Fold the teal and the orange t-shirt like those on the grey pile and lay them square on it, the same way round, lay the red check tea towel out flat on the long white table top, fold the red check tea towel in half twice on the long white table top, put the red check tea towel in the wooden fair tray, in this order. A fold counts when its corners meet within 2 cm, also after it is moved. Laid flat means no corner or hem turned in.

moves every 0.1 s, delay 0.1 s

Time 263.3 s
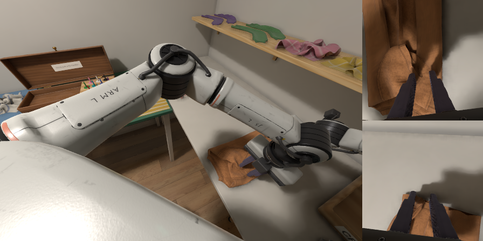C549 R615619331528577557556535425028e620532232 L559618287502599513552511415028e492530305 E524549

R499486487494504499500 L498489500496500498500
R498479486492504499504 L496482503496500499503
R496476485492504499500 L495478505495501499500
R495478483492505499500 L493480507495500499503
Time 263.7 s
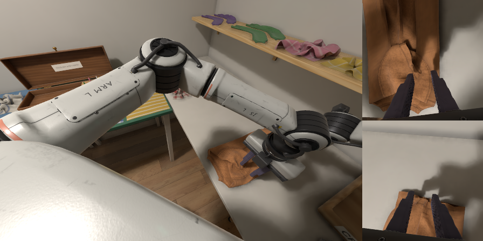C549 R615612325533582547552527419035e620526231 L559612287505600507552503415035e488529308 E524549

R494482480493503500500 L492483508497499499500
R494486478495502502505 L492486509498498500500
R495488475496501503500 L491488510498498501500
R494489473496501504500 L489489513498498501505
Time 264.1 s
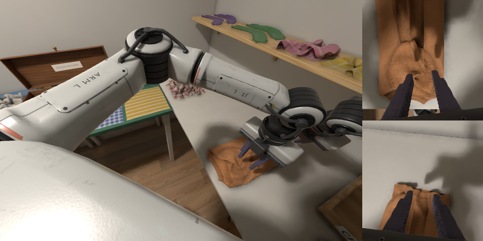C549 R612605316533586539548520414040e620520228 L555605291506600502553499415038e482525312 E524549

R491489470496501504500 L487489516498498500500
R490490468496501503505e505492478 L486490517498498500500
R489491465496501503500 L485491519498498501500
R489492462496501504500 L484492521498498501505
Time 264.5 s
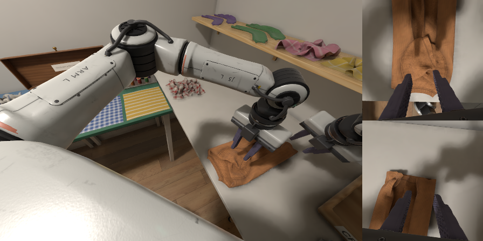C549 R608600303529590534546518413045e623517219 L549600298505600499556496417043e475524316 E524549

R488493460496501504500 L482493523498497501500
R487495458495501503505 L480494524498497501500
R485497455495501503500 L479495526498498500500
R486498456496501503500e502504470 L480497526498498500500
